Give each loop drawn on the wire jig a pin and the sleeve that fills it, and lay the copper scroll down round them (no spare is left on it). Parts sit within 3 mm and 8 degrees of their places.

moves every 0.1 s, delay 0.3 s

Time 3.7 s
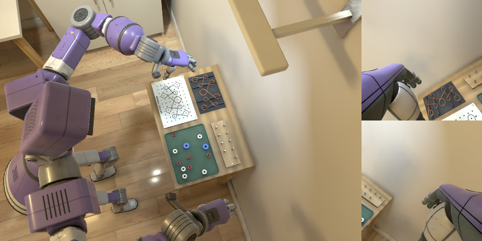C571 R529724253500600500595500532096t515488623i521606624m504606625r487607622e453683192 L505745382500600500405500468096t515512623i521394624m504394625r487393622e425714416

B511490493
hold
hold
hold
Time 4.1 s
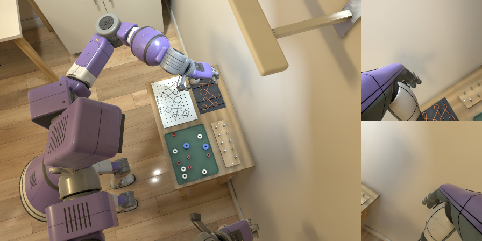C571 R541724242500600501596500528096t515488623i521606624m504606625r487607622e461683185 L523745372500600500404500472096t515512623i521394624m504394625r487393622e440713410

hold
hold
hold
hold
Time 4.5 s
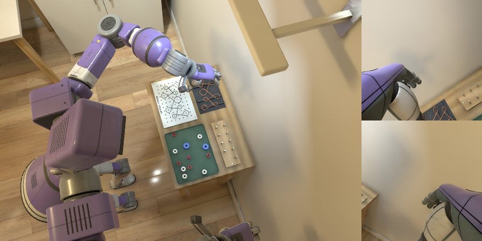C571 R540724242500600500596500528096t515488623i521606624m504606625r487607622e460683185 L522745372500600500404500472096t515512623i521394624m504394625r487393622e440713410

hold
hold
hold
Li499500500m500507500r500502500
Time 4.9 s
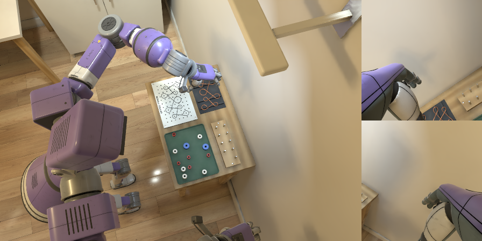C571 R540724242500600500596500528096t515488623i521606624m504606625r487607622e460683185 L522745372500600500404500472096t515512623i521394624m504394625r487393622e440714410

Li497500500m500533494r500520501
Li495500500m501555473r501551487
Li495500500m502551457r502562458
Lm502528461r502542447
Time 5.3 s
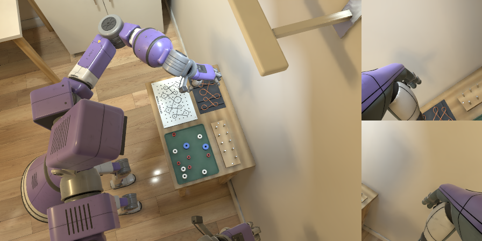C571 R540724242500600500596500528096t515488623i521606624m504606625r487607622e460683185 L522745372500600500404500472096t515512623i520394624m504406625r488399622e440714410

Lr502516462
Lm500503491
Lm500501494r500500494
Lm500500496
